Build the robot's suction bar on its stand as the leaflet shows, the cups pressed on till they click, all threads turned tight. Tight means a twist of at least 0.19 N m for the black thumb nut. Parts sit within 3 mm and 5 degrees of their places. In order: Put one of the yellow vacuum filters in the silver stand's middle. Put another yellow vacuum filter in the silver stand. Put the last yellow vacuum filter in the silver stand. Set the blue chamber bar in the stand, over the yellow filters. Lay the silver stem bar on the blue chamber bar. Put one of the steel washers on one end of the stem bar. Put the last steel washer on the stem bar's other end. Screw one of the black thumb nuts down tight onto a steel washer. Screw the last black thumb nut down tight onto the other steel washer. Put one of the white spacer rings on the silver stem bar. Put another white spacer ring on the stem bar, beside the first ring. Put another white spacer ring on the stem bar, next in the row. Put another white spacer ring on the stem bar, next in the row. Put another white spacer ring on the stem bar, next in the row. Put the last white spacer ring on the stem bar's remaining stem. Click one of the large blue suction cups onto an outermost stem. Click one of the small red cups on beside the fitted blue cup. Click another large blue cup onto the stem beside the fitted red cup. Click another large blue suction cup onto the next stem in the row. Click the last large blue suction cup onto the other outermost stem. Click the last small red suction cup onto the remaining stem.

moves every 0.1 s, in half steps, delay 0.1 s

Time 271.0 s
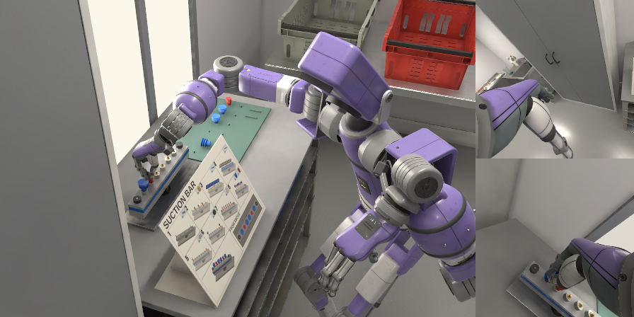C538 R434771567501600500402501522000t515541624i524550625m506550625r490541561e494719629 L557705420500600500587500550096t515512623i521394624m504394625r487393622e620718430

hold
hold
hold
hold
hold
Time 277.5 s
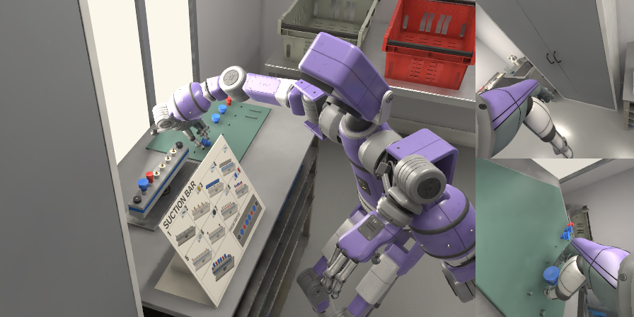C538 R470808662559579485524500597025t515519624i515575625m506544574r490540567e501733638 L558705420500600500586500551096t515512623i521394624m504394625r487393622e620718430

Rt500505500i500496500
Rt500504500i500496500
Rt500504500i500496500
Rt500504500i500496500
Rt500501500i499500500
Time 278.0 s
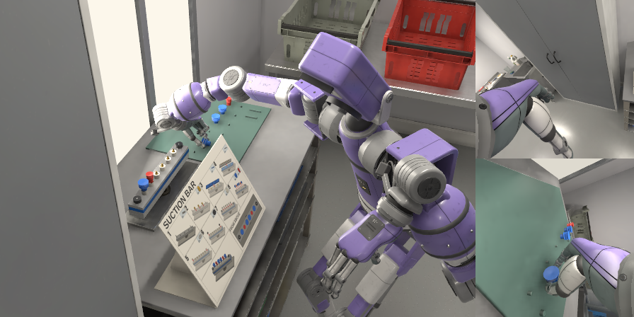C538 R470808662559579485524500597016t515525625i515569625m506544574r490540567e501733638 L558705420500600500586500551096t515512623i521394624m504394625r487393622e620718430

Rt500504499i500496499r500500499
Rt500509498i501491498m500500497r500500497
Rt501512497i502487497
Rm500500497r500500497
Rt501513497i501487497m500500497r500500497
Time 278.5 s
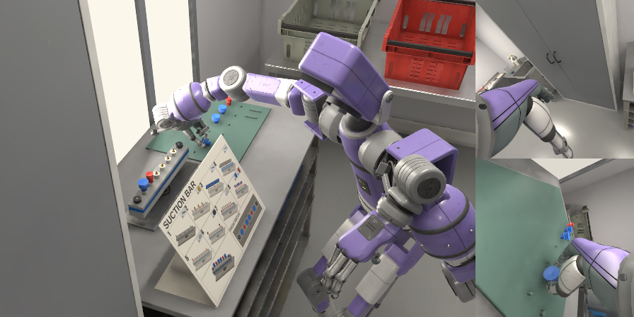C538 R470808662559579485524500597014t515527624i516568625m507544572r490540564e501733638 L558705420500600500586500551096t515512623i521394624m504394625r487393622e620718430

Rm500500497r500500497
Rm500500497r500500497
R499498501i502488497m500500497r500501497
R494482503
R489464503m500500497r500501497
